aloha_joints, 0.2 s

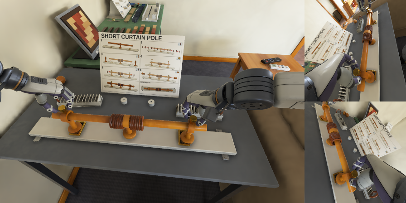R joints 114 50 -117 130 69 -46 48, 448 -101 153, 0 -1 -100, 75 67 -1, 30, tips 15 24 124, 24 69 125, 7 69 125, -10 40 66, -21 39 60. L joints 73 88 -72 111 112 -61 -39, 449 368 154, 0 1 -100, -57 82 1, 30, tips 15 -24 124, 24 -69 125, 7 -69 125, -10 -40 66, -22 -39 60. Torso joints 627. Base. Camera 129 8 559, 69 7 -72, 10 -100 0
[1.266, 1.540, -1.251, 1.929, 1.950, -1.064, -0.679, 0.31, 0.015, -0.024, 0.124, 0.024, -0.069, 0.125, 0.007, -0.069, 0.125, -0.010, -0.040, 0.066, -0.022, -0.039, 0.060, 1.993, 0.868, -2.042, 2.270, 1.209, -0.808, 0.840, 0.32, 0.015, 0.024, 0.124, 0.024, 0.069, 0.125, 0.007, 0.069, 0.125, -0.010, 0.040, 0.066, -0.021, 0.039, 0.060, 0.627, 0.000, 0.000, 0.000]

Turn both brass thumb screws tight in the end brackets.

[1.245, 1.605, -1.245, 2.068, 1.701, -0.930, -0.216, 0.31, 0.015, -0.025, 0.124, 0.024, -0.069, 0.125, 0.007, -0.070, 0.125, -0.010, -0.041, 0.066, -0.021, -0.039, 0.059, 1.980, 0.895, -2.043, 2.169, 1.572, -0.679, 0.209, 0.32, 0.015, 0.024, 0.124, 0.024, 0.070, 0.125, 0.007, 0.070, 0.125, -0.010, 0.040, 0.066, -0.021, 0.039, 0.060, 0.627, 0.000, 0.000, 0.000]
